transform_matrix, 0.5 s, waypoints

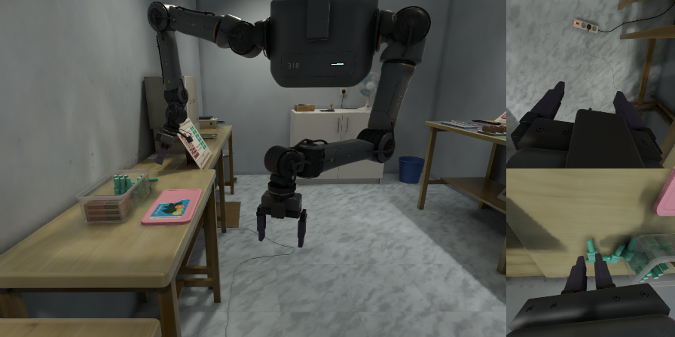R 56 -643 93, 21 -35 -91, 85 52 0, 19. L 390 -38 14, 0 0 -100, 0 -100 0, 94. Base. Camera 1043 107 408, -91 -30 -29, -31 95 -1
right matrix: -0.474 0.855 0.211 0.056 0.780 0.519 -0.349 -0.643 -0.408 -0.001 -0.913 0.093; gripper: 0.019
left matrix: 1.000 0.000 0.000 0.390 0.000 -1.000 0.000 -0.038 0.000 0.000 -1.000 0.014; gripper: 0.094
base: 0.000 0.000 0.000

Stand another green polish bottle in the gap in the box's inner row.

right matrix: -0.477 0.853 0.212 0.068 0.779 0.522 -0.347 -0.661 -0.407 0.000 -0.914 0.021
